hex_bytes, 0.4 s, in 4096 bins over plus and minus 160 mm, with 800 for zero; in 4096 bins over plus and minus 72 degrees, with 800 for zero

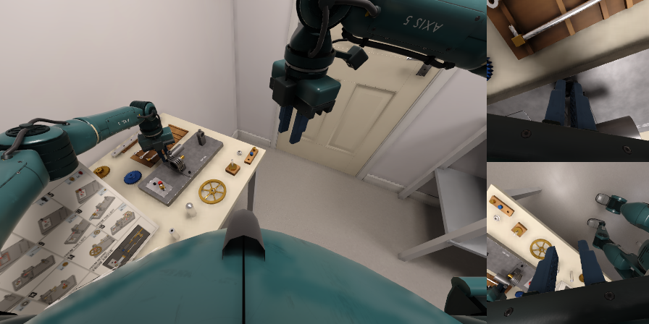R 94 249 288, 0 100 -1, 47 -1 -88, 28. L -306 552 482, 4 100 -6, 90 -1 43, 9. Base. Head 0 50. Camera 592, 0 77 64, 100 0 0

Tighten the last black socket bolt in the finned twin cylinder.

800800800800800800BF57FA7EC7FE7D07FE55BC93800800800800800
